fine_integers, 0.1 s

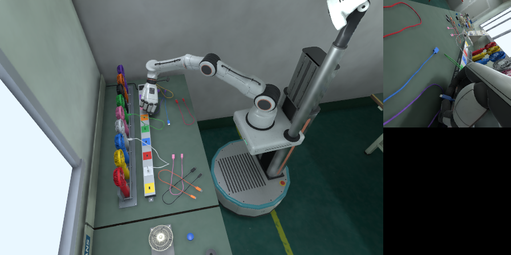R 698 -333 8, 37 1 -93, 6 100 4, 0, tips 25 50 155, 26 82 157, 9 61 104, -14 57 92, -31 55 84. Base. Camera 669 787 1137, -15 -62 -77, -97 24 -1
69816,-33318,833,870,27630,372,0,2535,5036,15488,2551,8203,15717,865,6091,10411,-1377,5674,9218,-3055,5516,8373,0,0,0

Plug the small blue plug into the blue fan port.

69829,-33283,795,834,27644,403,2,2435,5237,15388,2551,8004,15617,829,6149,10595,-1386,5681,9341,-3035,5503,8505,-2,20,-1
